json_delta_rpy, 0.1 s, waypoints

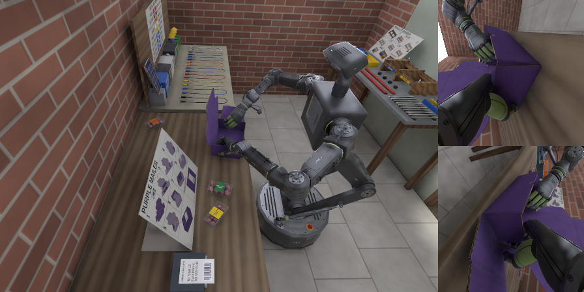R 513 -153 37, 68 -13 -72, 14 99 -5, 21, tips 15 29 124, 21 65 125, 4 64 125, -13 64 122, -28 67 109. L 551 82 29, 66 -12 -74, 15 99 -3, 13, tips 14 -35 123, 21 -64 124, 4 -62 125, -13 -62 122, -28 -63 109. Base. Camera 561 972 905, 0 -73 -68, -100 -4 4

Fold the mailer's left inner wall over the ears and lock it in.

{"right": {"position": {"x": 6.1, "y": 0.1, "z": -6.7}, "rotation": {"roll": -1.9, "pitch": -8.0, "yaw": -0.8}, "grip": 0.23, "index": {"index_x": 0.0, "index_y": 0.1, "index_z": 0.0}, "middle": {"middle_x": 0.0, "middle_y": -0.1, "middle_z": 0.0}, "ring": {"ring_x": 0.0, "ring_y": 0.2, "ring_z": 0.1}, "little": {"little_x": -0.3, "little_y": -0.2, "little_z": 0.2}}, "left": {"position": {"x": -0.2, "y": 0.7, "z": -1.0}, "rotation": {"roll": 0.2, "pitch": -0.6, "yaw": 0.4}, "grip": 0.00, "thumb": {"thumb_x": 2.2, "thumb_y": -6.4, "thumb_z": -1.7}, "index": {"index_x": 0.1, "index_y": 2.9, "index_z": -0.8}, "middle": {"middle_x": 0.4, "middle_y": 5.0, "middle_z": -1.9}, "ring": {"ring_x": 0.0, "ring_y": 0.6, "ring_z": -0.1}, "little": {"little_x": 0.0, "little_y": 0.3, "little_z": 0.0}}}
